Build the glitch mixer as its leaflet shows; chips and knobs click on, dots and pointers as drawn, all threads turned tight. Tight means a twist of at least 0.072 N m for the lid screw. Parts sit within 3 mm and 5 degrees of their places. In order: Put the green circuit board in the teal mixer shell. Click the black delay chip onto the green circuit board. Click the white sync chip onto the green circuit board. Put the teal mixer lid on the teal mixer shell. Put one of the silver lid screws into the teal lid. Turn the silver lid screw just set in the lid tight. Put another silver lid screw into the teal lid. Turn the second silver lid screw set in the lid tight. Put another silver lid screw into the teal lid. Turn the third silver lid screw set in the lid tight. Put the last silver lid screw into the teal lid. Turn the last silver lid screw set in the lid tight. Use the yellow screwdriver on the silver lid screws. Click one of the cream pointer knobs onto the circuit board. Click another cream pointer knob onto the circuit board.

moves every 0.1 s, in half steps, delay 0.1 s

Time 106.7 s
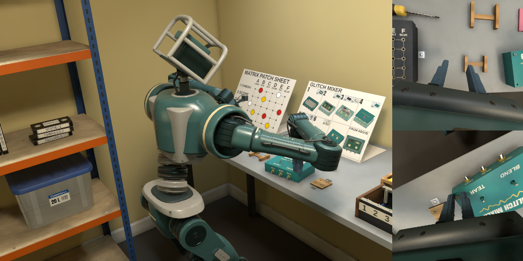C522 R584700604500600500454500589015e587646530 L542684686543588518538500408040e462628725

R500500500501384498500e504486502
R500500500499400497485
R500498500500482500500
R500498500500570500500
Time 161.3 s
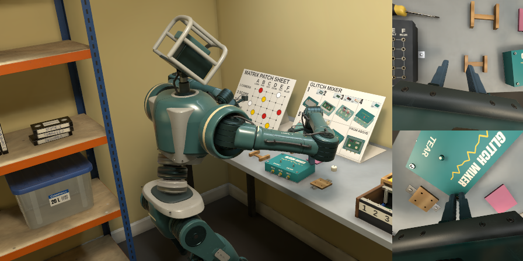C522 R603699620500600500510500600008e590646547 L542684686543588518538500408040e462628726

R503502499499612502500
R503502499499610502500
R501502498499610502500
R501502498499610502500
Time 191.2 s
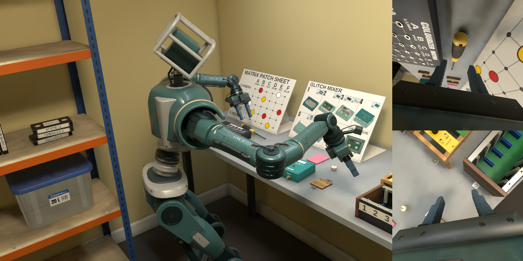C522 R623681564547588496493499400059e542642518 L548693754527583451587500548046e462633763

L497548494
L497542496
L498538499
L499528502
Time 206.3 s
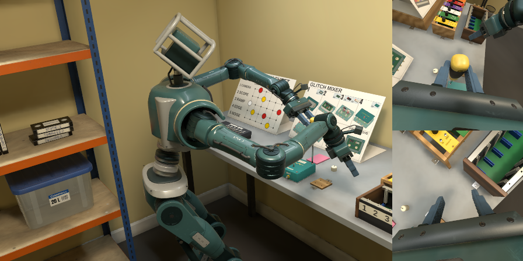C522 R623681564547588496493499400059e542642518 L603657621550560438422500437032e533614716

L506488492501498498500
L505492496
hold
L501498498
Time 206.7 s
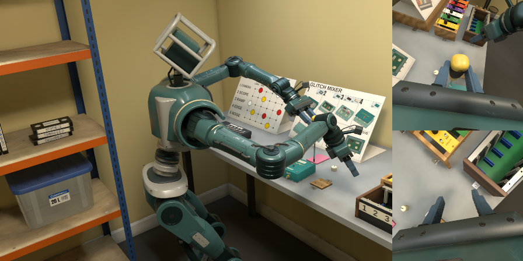C522 R623681564547588496493499400059e542642518 L604655620552561440424501435032e533612714

hold
hold
L494490506500498500500
L488480514500494500500
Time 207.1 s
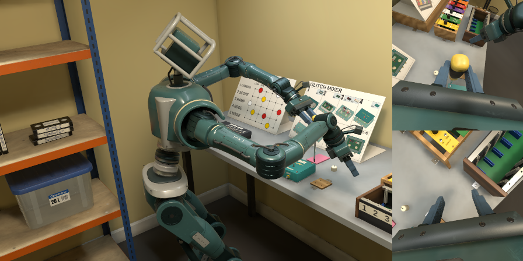C522 R623681564547588496493499400059e542642518 L604655620552561440424500435032e533612714

L477478531500486500500
L466482548500478500500
L455490560500472500500
L448496568499468502500
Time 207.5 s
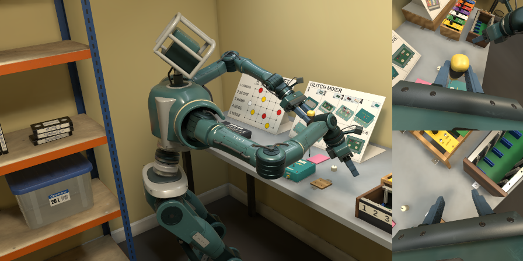C522 R623682564547588496493499400059e542642518 L599651626558560445431501427032e528605719

L447500569499466502500
L448502568501466503500
L452510565502468501500e471496534
L459516555500470500500e479502527
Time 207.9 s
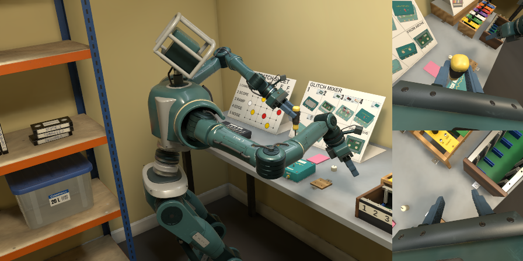C522 R623681564547588496493499400059e542642518 L588650641570560461451500413032e521603730

L471520537499480502500e490508515
L485520519501488503500
L495514509
hold
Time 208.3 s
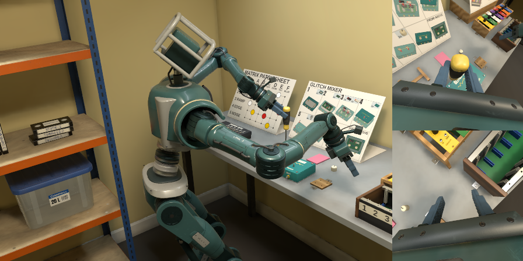C522 R623681564547588496493499400059e542642518 L582654650575560473466500406032e518604734

hold
hold
L497502501498504499500
L495504502498510499500
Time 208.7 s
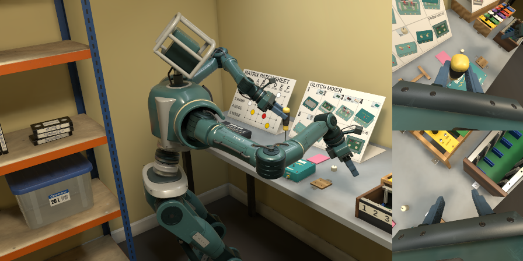C522 R623681564547588496493499400059e542642518 L581655650575561473466500406032e518604734

L491506504500514500500
L492508502500516500500
L495510502500512500500
L497510501
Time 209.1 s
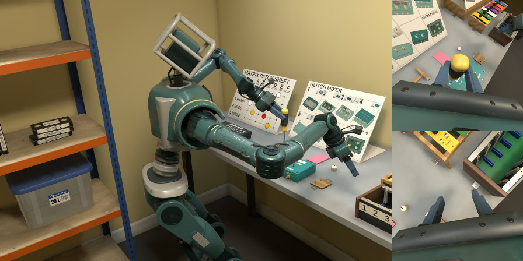C522 R623681564547588496493499400059e542642518 L580656651572560466457500410032e515606738

L498508499
L500506500
L499506502500500500500
hold
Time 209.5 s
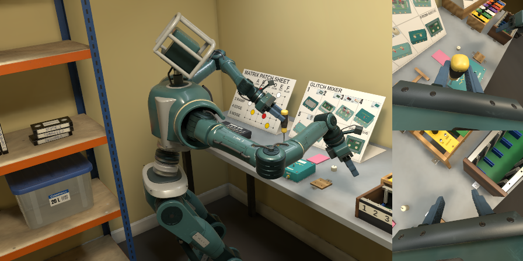C522 R623681564547588496493499400059e542642518 L580657651572560465456500410032e515607739

hold
hold
L500506500501504503500
L500508500501508503500
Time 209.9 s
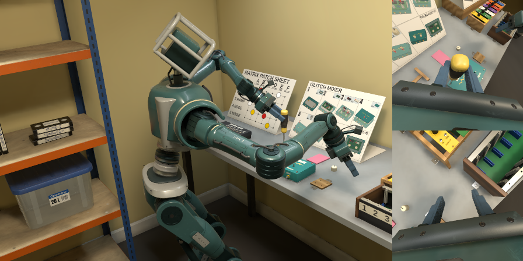C522 R623681564547588496493499400059e542642518 L580657651572559464455500411032e515608739

L500510500499516502500e489496508
L498510499500526500500
L498510499502532501500
L500510500501536503500
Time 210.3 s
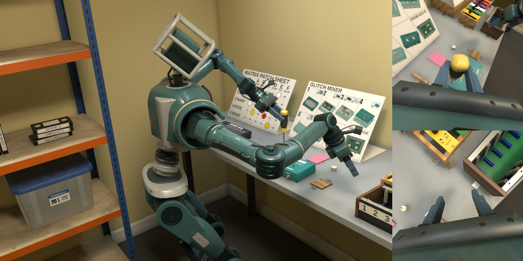C522 R623681564547588496493499400059e542642518 L579657651566559453442500419032e512607741

L500510500501534503500
L500510500502532501500e494470490
L502508501503526499500e500492496
L502508501503518499500
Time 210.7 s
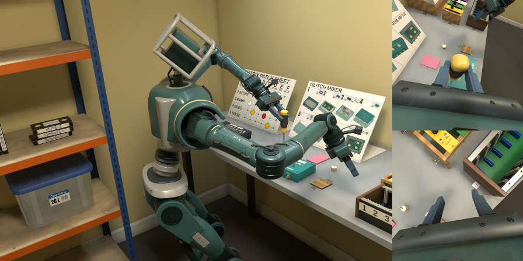C522 R623681564547588496493499400059e542642518 L579657650552559438424499435032e509601741

L502508501503512499500
hold
hold
L502508501503498499500
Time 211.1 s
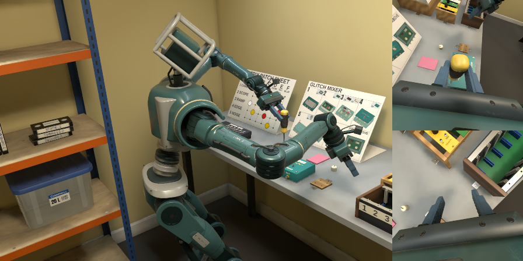C522 R623681564547588496493499400059e542642518 L579657650548559435420499440032e509604742

L502506501503494499500
L502502501502490501500
L504496500502488501500
L505490496
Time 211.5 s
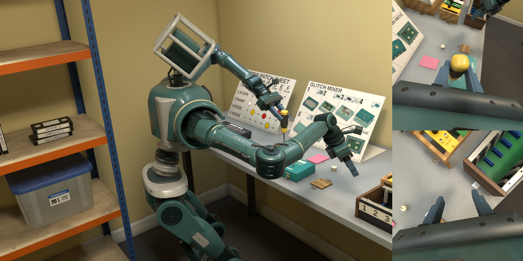C522 R623682564547588496493499400059e542642518 L579657650551560438423499436032e509600741

L506484492503496499500e505498496
L508486493e505504498
L506494497e504500497
L502498496498500499500
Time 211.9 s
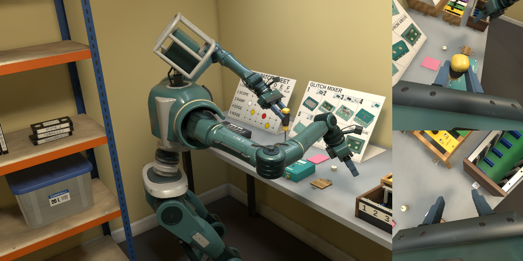C522 R623681564547588496493499400059e542642518 L581655649553560441425500433032e509598739

hold
hold
hold
L501490494500498500500
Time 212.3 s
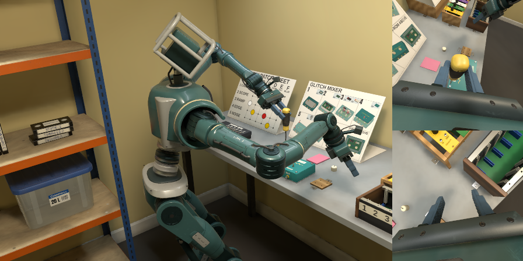C522 R623681564547588496493499400059e542642518 L581655649553560440425500433032e510598739

L503480481500496500500
L506480455502490501500e526496473
L507482431502480501500e547504455
L511490415500472500500e562508433
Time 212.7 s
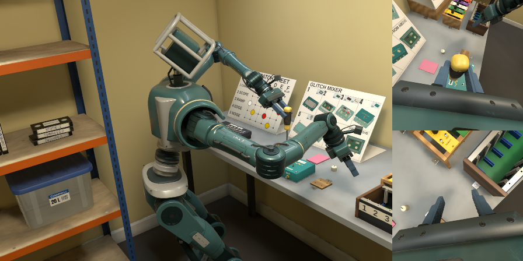C522 R623681564547588496493499400059e542642518 L582652642557561444430500429032e512597735

L514494405498468499500e567506411
L513498403498466499500e565504394
L511500402498466499500e556498382
L509506410498468499500e543500380
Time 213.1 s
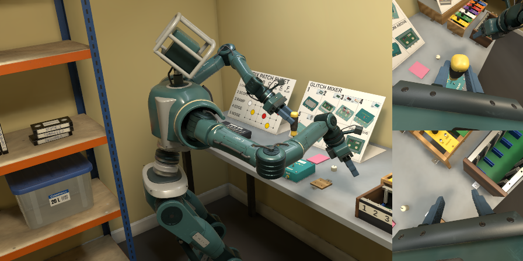C522 R623681564547588496493499400059e542642518 L584650621569560459449500414032e526598717

L507516422500472500500e530506392
L507520449500482500500e518510423
L503518472500490500500
L500512491
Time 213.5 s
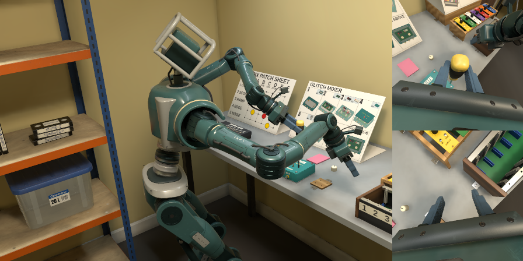C522 R623682564547588496493499400059e542642518 L586654606575560472465500406032e533599693

hold
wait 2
L497500501
L495502502
L492502502
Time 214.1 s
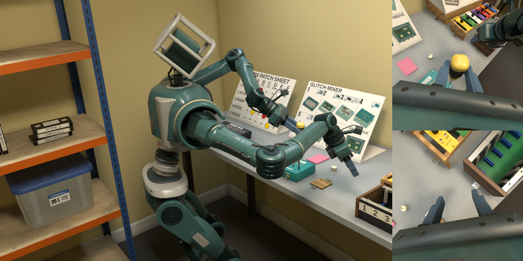C522 R623681564547588496493499400059e542642518 L586655606575560473466500406032e534600691

L489504503499500502500
L491506504
L494508503
L497508501
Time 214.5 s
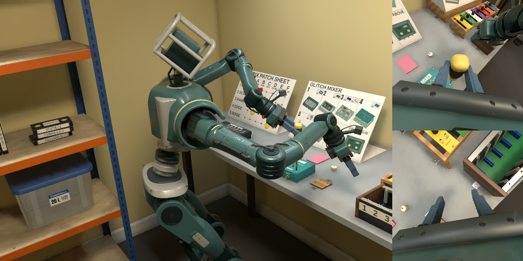C522 R623681564547588496493499400059e542642518 L584656606575560473466499406032e534600692

L500508500
L500508500
L500510500
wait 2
L502506501
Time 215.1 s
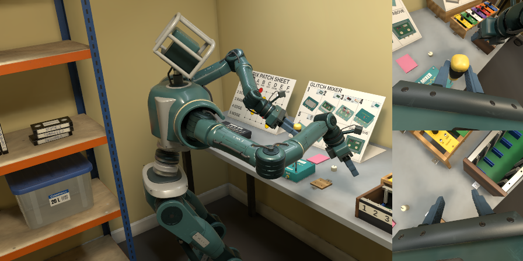C522 R623681564547588496493499400059e542642518 L583657607575560473466499406032e534600692

L502502501
L505496498500500500500
L509490496
L509488496
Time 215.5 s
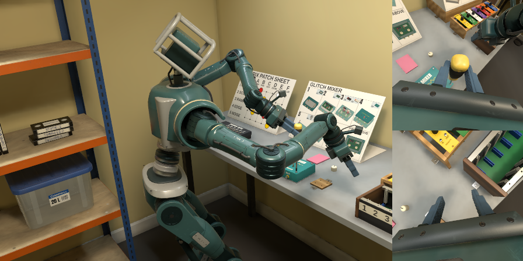C522 R623682564547588496493499400059e542642518 L584656606575560473466499406032e534600692

L506492497
L504496497
hold
L500500500
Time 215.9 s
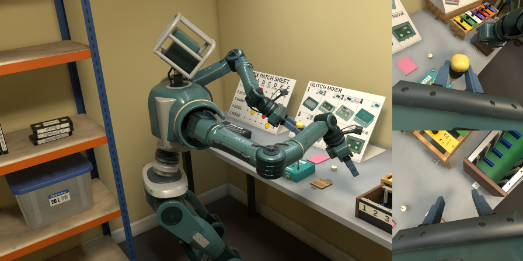C522 R623681564547588496493499400059e542642518 L585655606575560473466499406032e534600692

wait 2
L497502501
L495504502
L492506502498498499500
L491508504
L495510502
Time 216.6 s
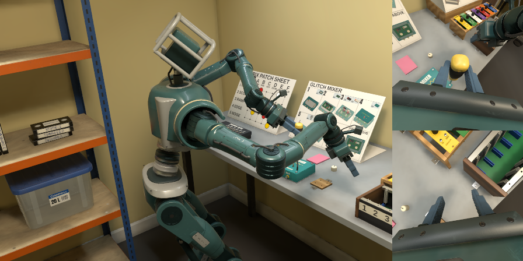C522 R623681564547588496493499400059e542642518 L584656606575560473467499406032e534600692

L497510501
L498508499
L498506499
hold
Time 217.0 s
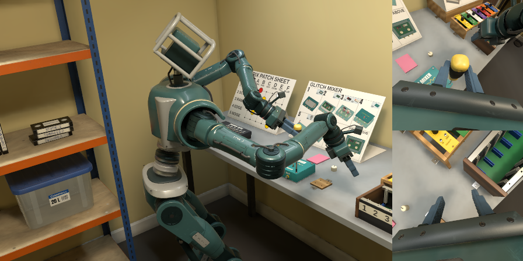C522 R623681564547588496493499400059e542642518 L583657607576559473467499406032e535601692

L501508498
hold
hold
L501508498500504500500
L501510498500508500500
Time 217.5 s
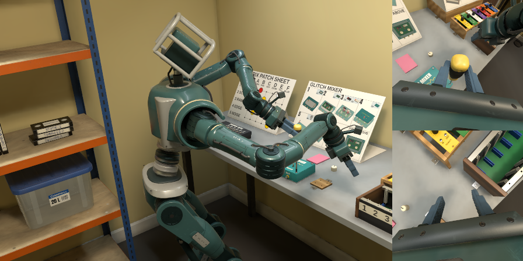C522 R623681564547588496493499400059e542642518 L583657606576559473467499406032e535601692

L500510500499514502500e498500517
L501510498499522502500
L499510497500528500500
L499510497500532500500
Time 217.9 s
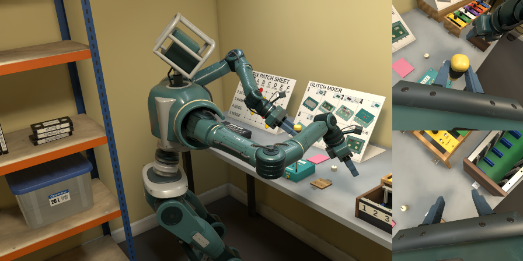C522 R623681564547588496493499400059e542642518 L583657606572559463455499411032e534601696

L501510498501534503500
L501510498501534503500
L498510499502532501500e493494521
L498510499502530501500e492488511
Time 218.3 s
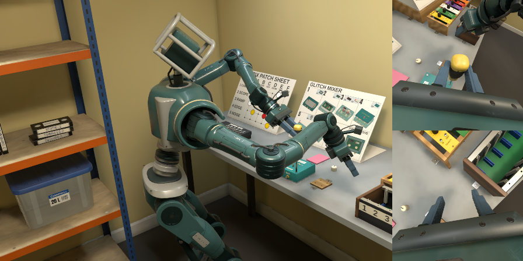C522 R623681564547588496493499400059e542642518 L583657606561559446434499425032e533602703

L498510499502524501500e493488505
L498510499502516501500
hold
L500510500502504501500
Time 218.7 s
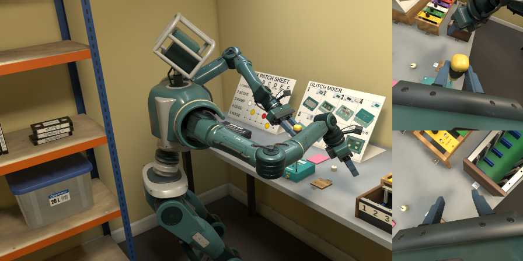C522 R623681564547588496493499400059e542642518 L583657605552559438424499435032e531600706

hold
hold
L500510500502498501500
L500506500502492501500
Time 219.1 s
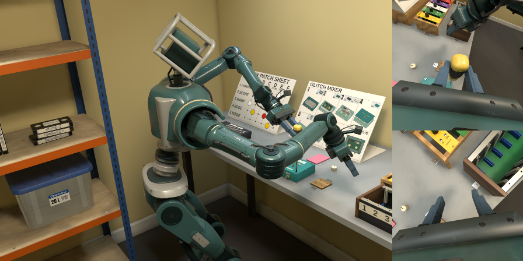C522 R623681564547588496493499400059e542642518 L583657606552559438424499435032e531599706

L500496500502490501500
L499480502501488503500
L497458514489480512500
L493450530476472524500e480480533
